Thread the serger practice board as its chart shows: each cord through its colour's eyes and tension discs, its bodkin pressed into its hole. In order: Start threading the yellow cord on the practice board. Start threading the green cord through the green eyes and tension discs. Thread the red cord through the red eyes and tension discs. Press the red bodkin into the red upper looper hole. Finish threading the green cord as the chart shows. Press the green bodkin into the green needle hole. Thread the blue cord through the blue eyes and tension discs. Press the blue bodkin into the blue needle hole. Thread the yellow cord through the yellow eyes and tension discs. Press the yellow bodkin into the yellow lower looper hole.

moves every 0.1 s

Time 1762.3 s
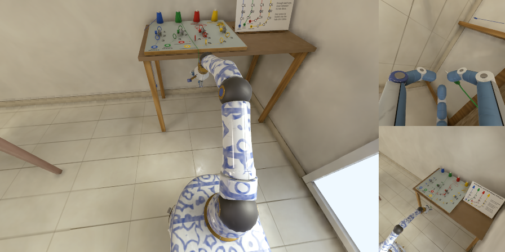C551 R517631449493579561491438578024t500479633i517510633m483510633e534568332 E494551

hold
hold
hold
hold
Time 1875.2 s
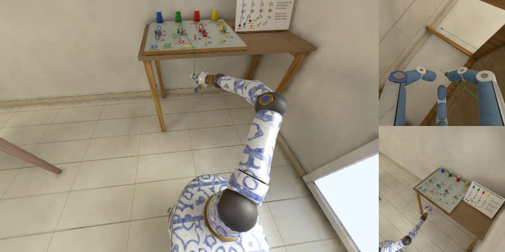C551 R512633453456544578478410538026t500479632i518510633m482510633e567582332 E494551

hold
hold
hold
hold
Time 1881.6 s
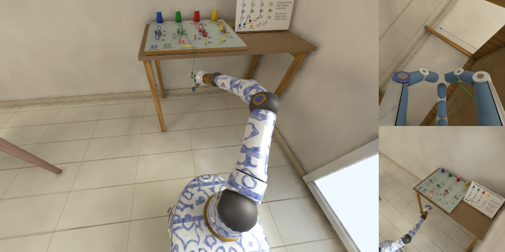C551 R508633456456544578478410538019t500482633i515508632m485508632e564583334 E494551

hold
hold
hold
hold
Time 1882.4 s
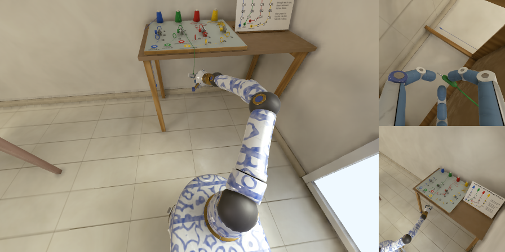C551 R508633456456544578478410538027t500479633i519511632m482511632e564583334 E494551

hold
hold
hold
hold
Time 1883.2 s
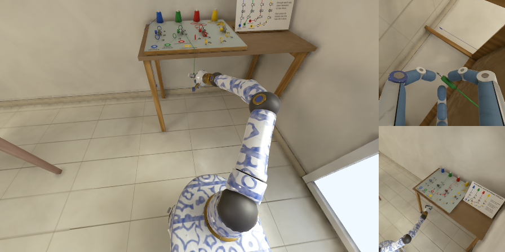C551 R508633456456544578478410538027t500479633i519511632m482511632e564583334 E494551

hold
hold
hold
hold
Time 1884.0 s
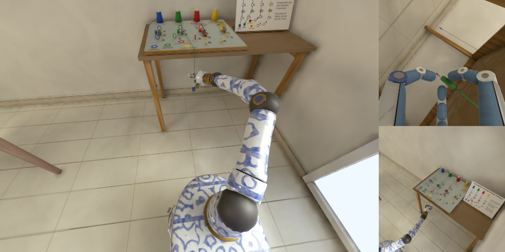C551 R508633456456544578478410538027t500479633i519511632m482511632e564583334 E494551

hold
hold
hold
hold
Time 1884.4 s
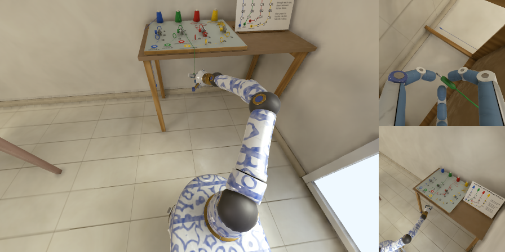C551 R508633456456544578478410538027t500479633i519511632m482511632e564583334 E494551

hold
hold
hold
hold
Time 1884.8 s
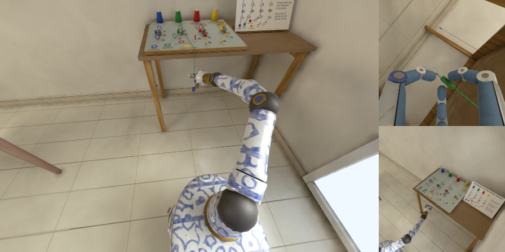C551 R508633456456544578478410538027t500479633i519511632m482511632e564583334 E494551

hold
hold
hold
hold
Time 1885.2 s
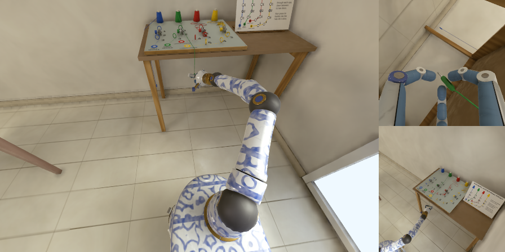C551 R508633456456544578478410538027t500479633i519511632m482511632e564583334 E494551

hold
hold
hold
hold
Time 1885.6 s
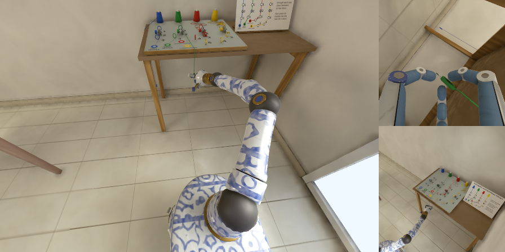C551 R508633456456544578478410538027t500479633i519511632m482511632e564583334 E494551

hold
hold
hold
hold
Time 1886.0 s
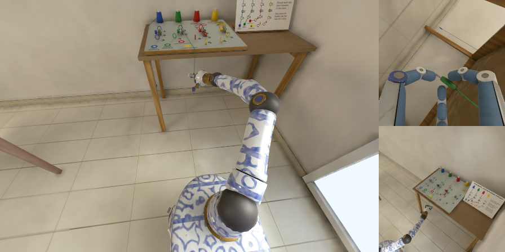C551 R508633456456544578478410538027t500479633i519511632m482511632e564583334 E494551

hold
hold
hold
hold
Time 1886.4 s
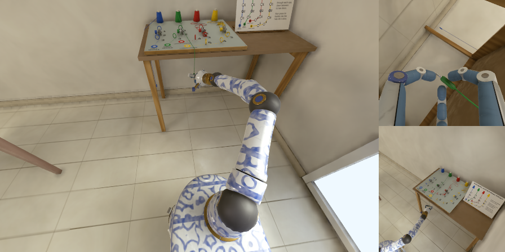C551 R508633456456544578478410538027t500479633i519511632m482511632e564583334 E494551

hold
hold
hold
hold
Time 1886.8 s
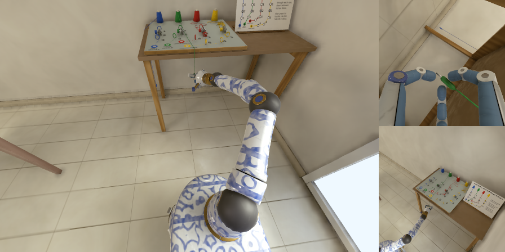C551 R508633456456544578478410538027t500479633i519511632m482511632e564583334 E494551

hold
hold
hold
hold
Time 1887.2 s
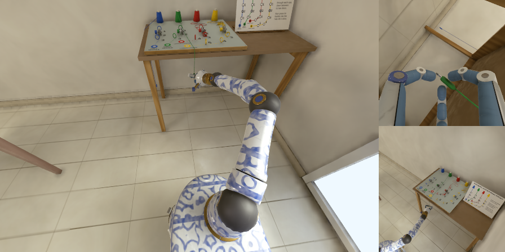C551 R508633456456544578478410538027t500479633i519511632m482511632e564583334 E494551

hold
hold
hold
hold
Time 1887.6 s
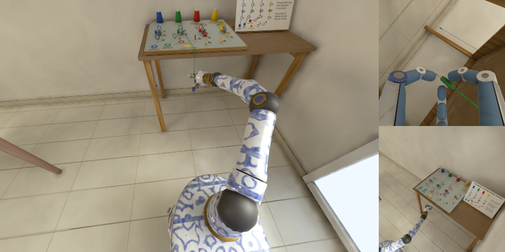C551 R508633456456544578478410538027t500479633i519511632m482511632e564583334 E494551

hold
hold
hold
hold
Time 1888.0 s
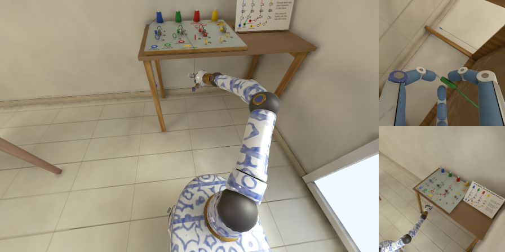C551 R508633456456544578478410538027t500479633i519511632m482511632e564583334 E494551

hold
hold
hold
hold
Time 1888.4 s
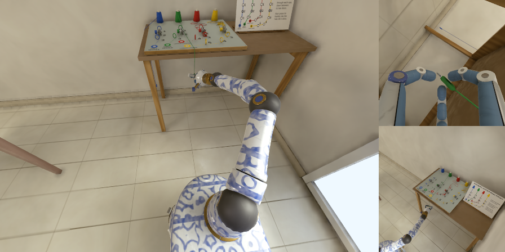C551 R508633456456544578478410538027t500479633i519511632m482511632e564583334 E494551

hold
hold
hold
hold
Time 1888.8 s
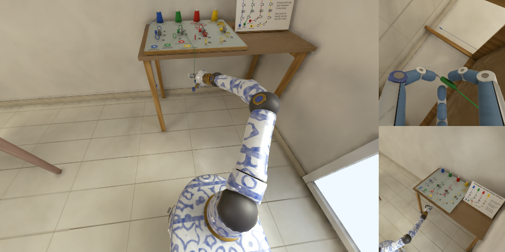C551 R508633456456544578478410538027t500479633i519511632m482511632e564583334 E494551

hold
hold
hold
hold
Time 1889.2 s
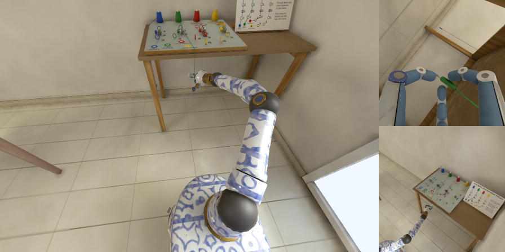C551 R508633456456544578478410538027t500479633i519511632m482511632e564583334 E494551

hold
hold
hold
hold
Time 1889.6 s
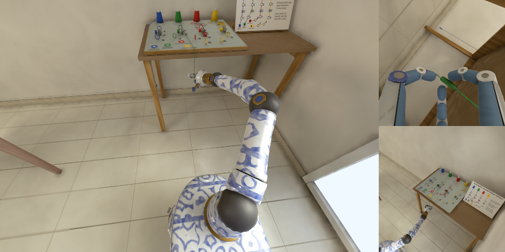C551 R508633456456544578478410538027t500479633i519511632m482511632e564583334 E494551

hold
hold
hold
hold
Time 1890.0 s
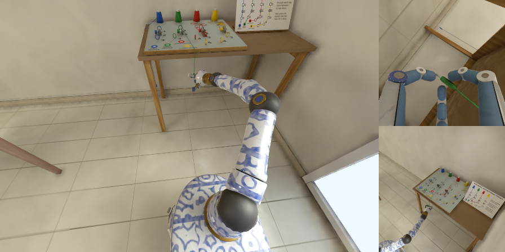C551 R508633456456544578478410538027t500479633i519511632m482511632e564583334 E494551

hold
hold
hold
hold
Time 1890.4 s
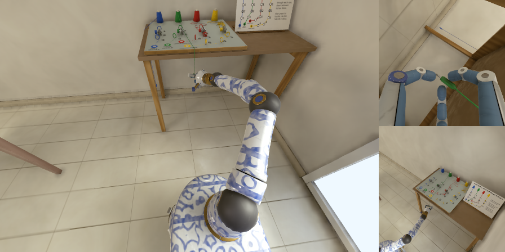C551 R508633456456544578478410538027t500479633i519511632m482511632e564583334 E494551

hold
Rt500504500i497499500m503498500
Rt500503499i498499499m502499499
Ri498499499m502499499
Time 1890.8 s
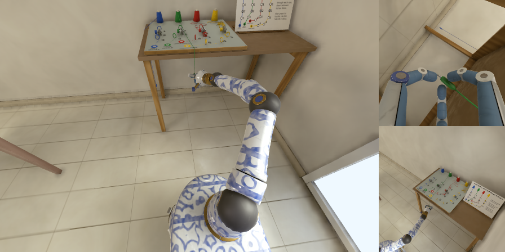C551 R508633456456544578478410538022t500481632i517510632m483510632e564583334 E494551

hold
Rt500501500i498499500m502499500
Rt500501500i498499500
Rm501499500
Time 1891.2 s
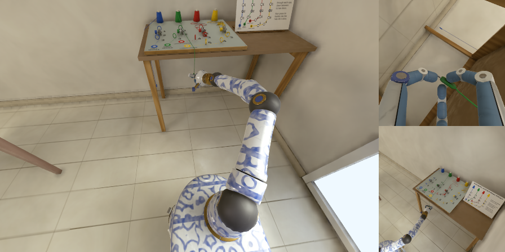C551 R508633456456544578478410538019t500482632i515509632m485509632e564583334 E494551

hold
Rt500500501i500500501m499500501
hold
hold
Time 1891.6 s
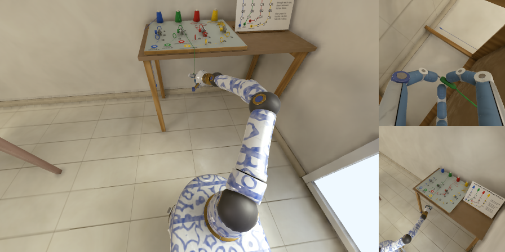C551 R508633456456544578478410538019t500482633i515509633m484509632e564583334 E494551

hold
hold
hold
hold
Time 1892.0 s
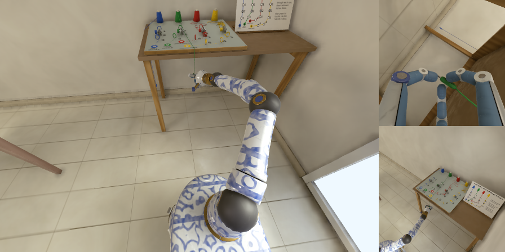C551 R508633456456544578478410538019t500482633i515509633m484509633e564583334 E494551

hold
hold
hold
hold
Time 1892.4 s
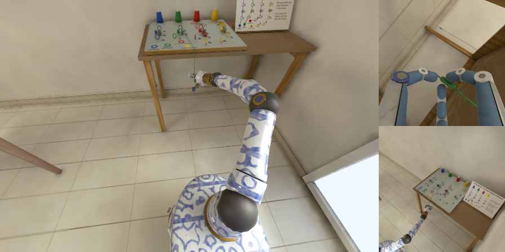C551 R508633456456544578478410538019t500482633i515509633m484509633e564583334 E494551

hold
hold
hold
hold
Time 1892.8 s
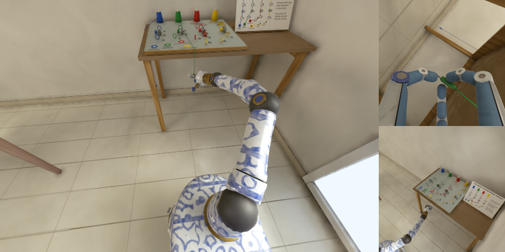C551 R508633456456544578478410538019t500482633i515509633m484509633e564583334 E494551

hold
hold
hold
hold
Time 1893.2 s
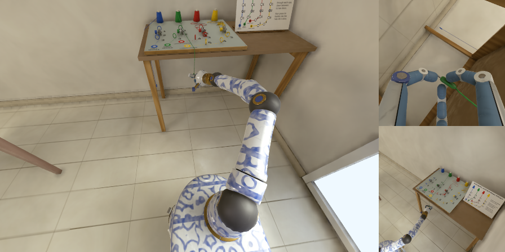C551 R508633456456544578478410538019t500482633i515509633m484509633e564583334 E494551

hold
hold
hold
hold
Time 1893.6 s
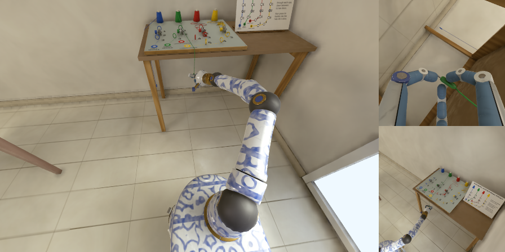C551 R508633456456544578478410538019t500482633i515509633m484509633e564583334 E494551

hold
Rt500501500i499499500m502499500
Rt500502499i498498499m503499499
Rt500501500i499499500m501500500
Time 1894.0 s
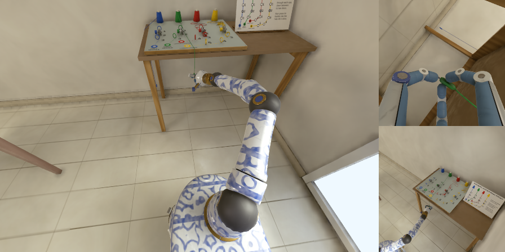C551 R508633456456544578478410538017t500484632i514508632m486508632e564583334 E494551

hold
hold
hold
hold
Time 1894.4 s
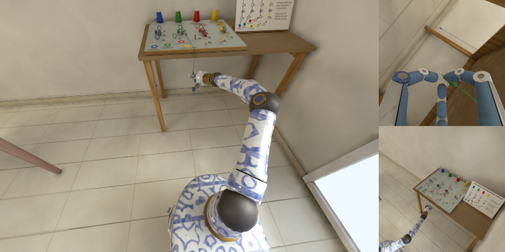C551 R508633456456544578478410538017t500484633i514508633m486508632e564583334 E494551

hold
hold
hold
hold
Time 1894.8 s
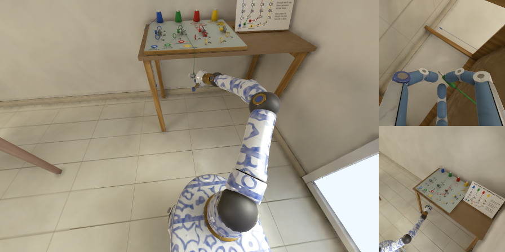C551 R508633456456544578478410538017t500484633i514508633m486508632e564583334 E494551

hold
hold
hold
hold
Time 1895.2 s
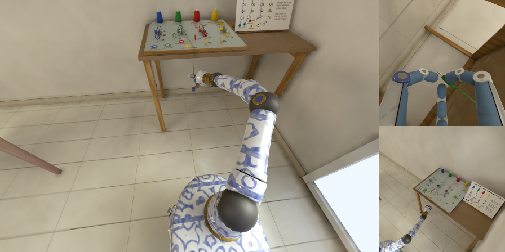C551 R508633456456544578478410538017t500484633i514508633m486508632e564583334 E494551

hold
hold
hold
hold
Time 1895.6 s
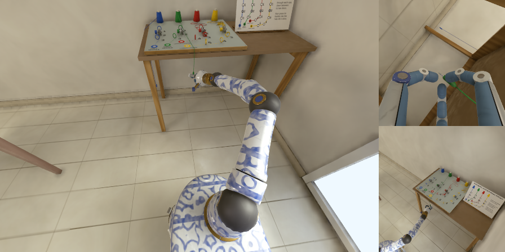C551 R508633456456544578478410538017t500484633i514508633m486508632e564583334 E494551

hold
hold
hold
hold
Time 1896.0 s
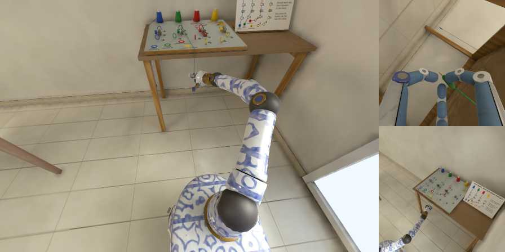C551 R508633456456544578478410538017t500484633i514508633m486508632e564583334 E494551

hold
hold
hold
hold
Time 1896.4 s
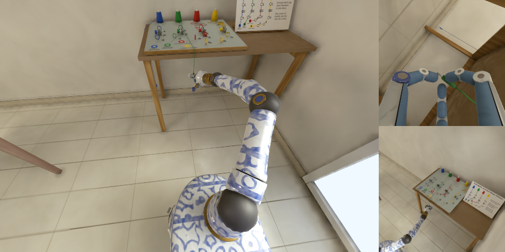C551 R508633456456544578478410538017t500484633i514508633m486508632e564583334 E494551

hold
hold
Rt500495500i505503500m496502500
Rt500489500i509506500m491505500
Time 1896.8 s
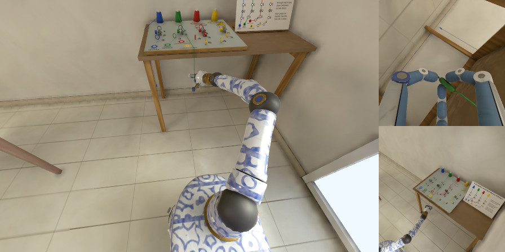C551 R508633456456544578478410538021t500481633i516509633m484509632e564583334 E494551

Rt500485501i514508501m487508501
Rt500485505i516509508m484509508
Rt500484512i512507511m488507511
Ri510506510m490506510
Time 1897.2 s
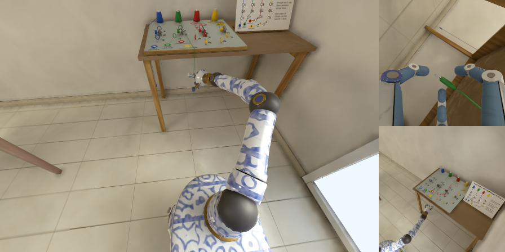C551 R508633456456544578478410538060t500461641i533519641m467519641e564583334 E494551

Ri506504506m494503506
Rt500497502i503502503
hold
Rt500499500
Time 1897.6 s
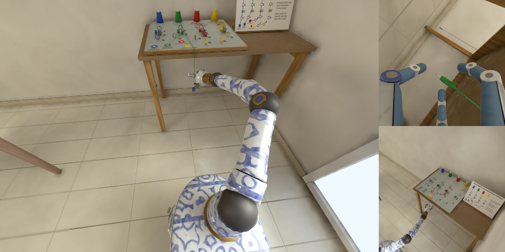C551 R508633456456544578478410538070t500457645i537522646m463521645e564583334 E494551

hold
hold
hold
hold
